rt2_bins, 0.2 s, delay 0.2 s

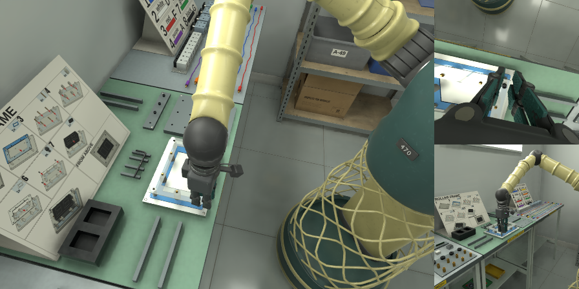R 718 -88 928, -1 0 -100, 59 81 0, 18. Base. Camera 843 234 1568, -26 -57 -77, -94 34 6

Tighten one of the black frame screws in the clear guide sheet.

0 128 124 128 128 128 209 214 128 128 128
